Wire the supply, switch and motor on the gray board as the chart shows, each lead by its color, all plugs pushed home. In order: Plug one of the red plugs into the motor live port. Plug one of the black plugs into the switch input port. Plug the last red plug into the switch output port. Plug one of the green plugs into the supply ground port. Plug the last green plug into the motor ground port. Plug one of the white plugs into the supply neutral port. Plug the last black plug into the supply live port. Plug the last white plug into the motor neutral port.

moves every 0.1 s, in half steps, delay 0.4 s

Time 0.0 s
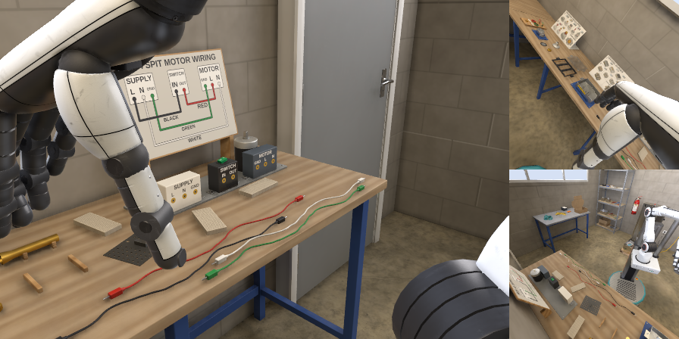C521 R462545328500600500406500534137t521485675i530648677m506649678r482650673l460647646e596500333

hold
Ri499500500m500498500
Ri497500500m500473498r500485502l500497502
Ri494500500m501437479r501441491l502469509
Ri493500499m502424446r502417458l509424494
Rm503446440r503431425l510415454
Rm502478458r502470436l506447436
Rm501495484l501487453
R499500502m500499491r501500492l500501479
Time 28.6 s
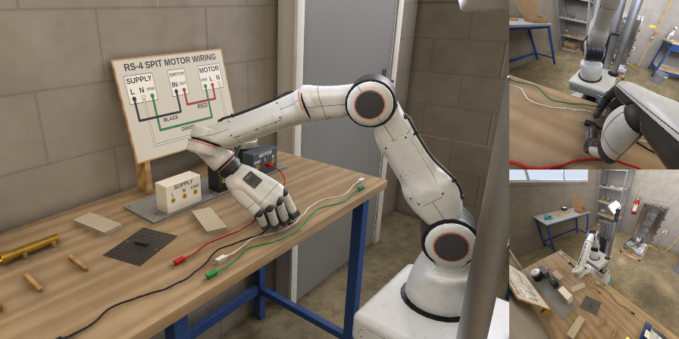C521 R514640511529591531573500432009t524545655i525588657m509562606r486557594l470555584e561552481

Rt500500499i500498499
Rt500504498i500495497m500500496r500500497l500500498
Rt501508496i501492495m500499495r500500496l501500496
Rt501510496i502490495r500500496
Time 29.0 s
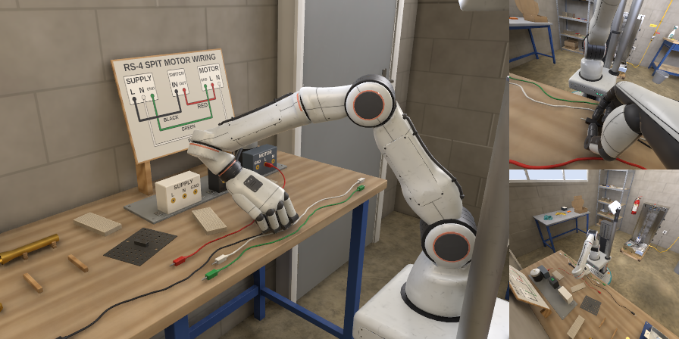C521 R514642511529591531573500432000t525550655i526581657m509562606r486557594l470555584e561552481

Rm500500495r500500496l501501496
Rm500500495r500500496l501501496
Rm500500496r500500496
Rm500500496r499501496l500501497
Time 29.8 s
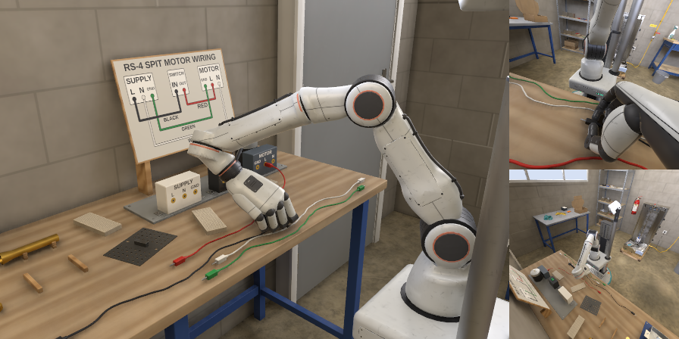C521 R514642511529591531573500432000t525551653i526579656m509562596r486557586l471557577e561552481

R494446513500484500500t500505499i500495498m500501497r500502498l500501498
R489438522500474500500t501506498i501494497m500501498r499502499l500501499
R482448529501468498500t501507497i501492496
R479466532501464498500t501508497i502491496m500501500r499502499
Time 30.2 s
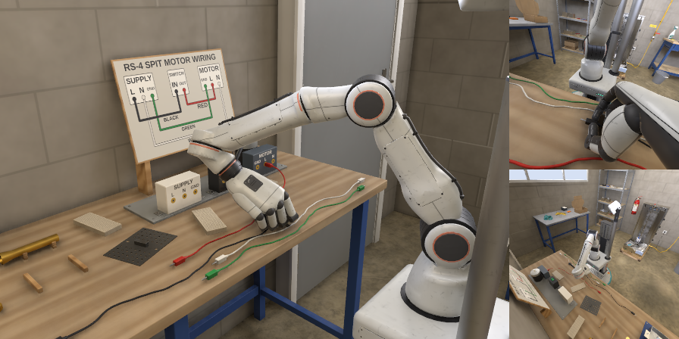C521 R514641511529591531573500432000t525551653i526579656m509562592r486558582l470558574e561552481

R482480529501462498500t501509496i502490495
R489488525503462500500t501510496
R490494523503462500500
R487494523503462500500
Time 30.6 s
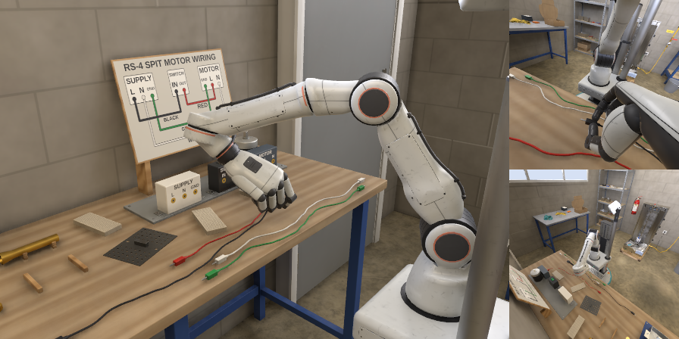C521 R511630516522591534584500445000t525551654i526579656m509564589r485560580l469559572e563550480

R485494526501462498500
R485494529500464500500
R485494529502464501500
R485496529502462501500
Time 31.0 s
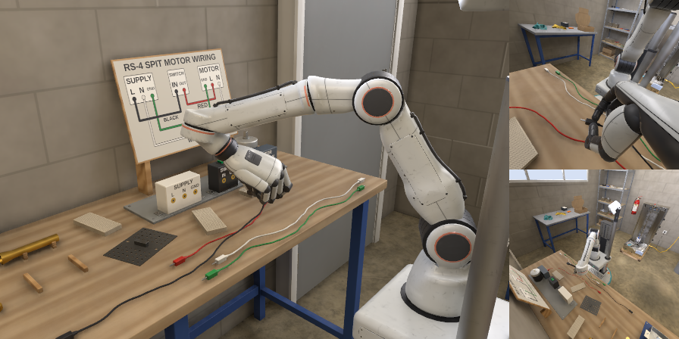C521 R507627522512591540596500471000t524551654i526579656m509564589r485561579l469559572e564549477

R485496529502462501500
R485494529502462501500
R486496528502462501500
R487496526502464501500
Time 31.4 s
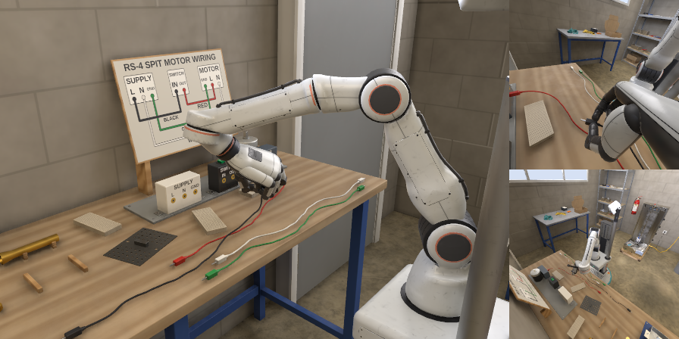C521 R502626528501591542600500498000t524551654i526579656m509564589r485561579l469559572e567548476

R489498525500464500500
R490498523500462500500
R491500522500462503500
R490502523500464503500
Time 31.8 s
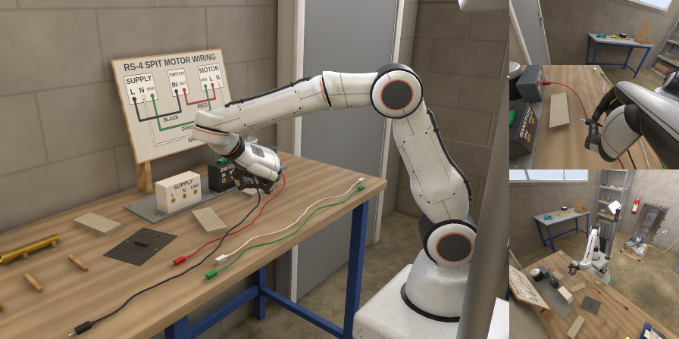C521 R498626534489591540596500527000t524551654i526579656m509564589r485561579l469559572e572545474

R473512540502470501500
R455520557500474500500
R454528555500480500500
R467524540500486503500
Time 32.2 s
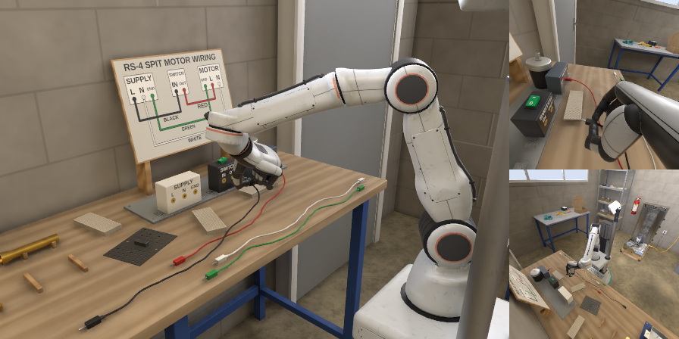C521 R494626539478591536585500553000t524551654i526579656m509564589r485561579l469559572e579542473

R483514520500492503500
hold
hold
R504498501t501506497i501493496
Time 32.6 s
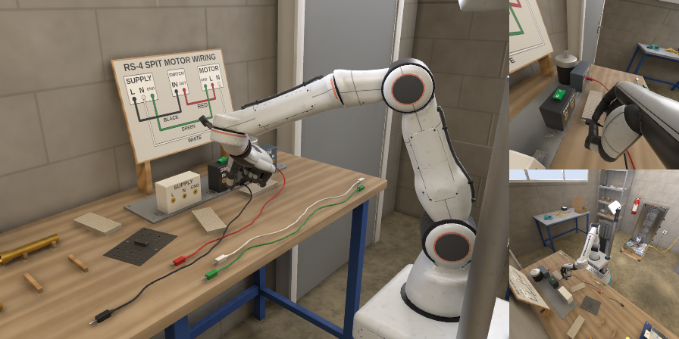C521 R486631549472591530573499568000t524551654i526579656m509564589r485561579l469559572e577543476

R504498501502500501500t501504499i501496498
R503498500
hold
hold
